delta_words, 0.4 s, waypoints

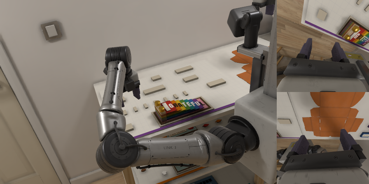R 544 412 1197, 0 100 0, 87 0 48, 94. L -121 501 759, 1 100 0, 85 -1 53, 60. Base. Camera 684, -9 53 84, 99 16 0

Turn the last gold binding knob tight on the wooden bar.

R right 0 L left 8 up 4 near 8 ccw 1 tipleft 1 B500500500
